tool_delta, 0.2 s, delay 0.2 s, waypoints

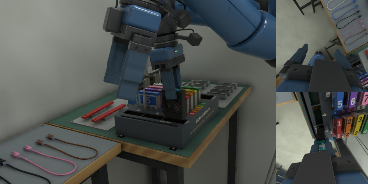R 80 218 691, 12 99 -8, 55 0 84, 24. L -39 116 439, -33 94 -9, -29 0 96, 94. Base. Camera 352, -2 29 96, 100 7 0

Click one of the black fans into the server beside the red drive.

R504500532500500500476 L500500500499500501500 B500500500
